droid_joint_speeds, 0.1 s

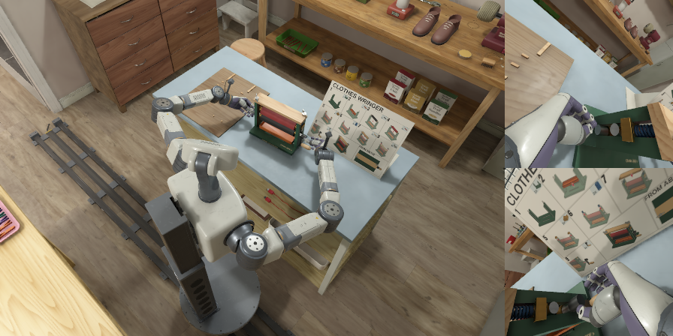R joints 77 7 -90 60 86 -26 95, 686 175 930, -9 94 -34, 88 -9 -47, 35, tips 15 20 124, 21 71 125, 4 70 125, -13 71 122, -27 73 109. L joints 58 84 -76 78 148 -37 27, 570 489 930, 32 -88 -34, -76 -46 47, 0, tips 13 -49 121, 22 -51 125, 3 -50 125, -13 -50 122, -28 -52 109. Torso joints 658. Base. Camera -195 -617 2293, 33 48 -81, 82 -57 0

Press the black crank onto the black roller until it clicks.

[0.14, -0.06, -0.26, 0.02, 0.05, 0.14, 0.22, 0.67, 0.000, 0.000, 0.000, 0.000, 0.000, 0.000, 0.000, 0.000, 0.000, 0.000, 0.000, 0.000, 0.000, 0.000, 0.000, 0.00, 0.01, 0.00, 0.00, 0.00, 0.00, 0.00, 1.00, -0.005, 0.043, 0.014, 0.005, -0.022, 0.014, 0.000, -0.010, 0.005, 0.000, 0.000, 0.000, 0.000, 0.000, 0.000, -0.002, 0.000, 0.000, 0.00]
